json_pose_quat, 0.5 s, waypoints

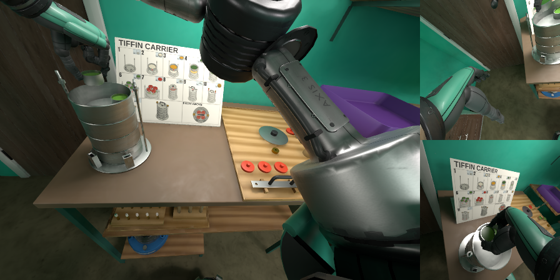R 637 -46 240, 19 6 -98, 28 -96 -1, 23, tips 15 20 125, 15 70 125, 7 45 63, -10 43 56, -22 42 51. L 458 245 246, 0 0 -100, -100 0 0, 96, tips 15 12 123, 21 -106 124, 4 -106 125, -13 -107 122, -28 -104 102. Base. Head -35 29. Camera 185 -51 393, 57 -50 -65, -56 -82 15
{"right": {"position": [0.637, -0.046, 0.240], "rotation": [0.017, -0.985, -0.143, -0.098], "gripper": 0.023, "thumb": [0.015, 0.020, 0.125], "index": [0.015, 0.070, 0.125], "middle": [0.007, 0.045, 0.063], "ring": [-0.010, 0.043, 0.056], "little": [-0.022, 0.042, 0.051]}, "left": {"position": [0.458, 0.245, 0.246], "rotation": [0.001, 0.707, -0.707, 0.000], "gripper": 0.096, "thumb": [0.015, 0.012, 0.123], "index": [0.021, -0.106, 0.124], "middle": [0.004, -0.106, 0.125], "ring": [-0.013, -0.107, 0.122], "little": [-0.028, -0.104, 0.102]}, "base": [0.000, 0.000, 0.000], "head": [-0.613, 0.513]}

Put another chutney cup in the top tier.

{"right": {"position": [0.636, -0.043, 0.235], "rotation": [0.019, -0.985, -0.140, -0.100], "gripper": 0.008, "thumb": [0.015, 0.033, 0.122], "index": [0.016, 0.059, 0.123], "middle": [0.007, 0.044, 0.063], "ring": [-0.010, 0.043, 0.055], "little": [-0.021, 0.041, 0.051]}, "left": {"position": [0.458, 0.244, 0.247]}, "head": [-0.611, 0.513]}
